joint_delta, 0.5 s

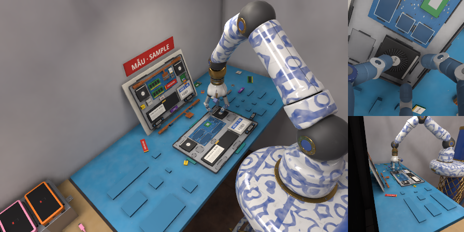R joints 23 49 -5 93 6 38 -31, 512 -227 49, 0 0 -100, 100 -1 0, 43, tips 0 -28 147, 26 15 147, -26 15 147. Torso joints 579. Base. Camera 40 474 775, 56 -49 -67, -73 -67 -12

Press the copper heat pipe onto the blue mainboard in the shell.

R436541496402501557568473t500511499i488493499m512493499
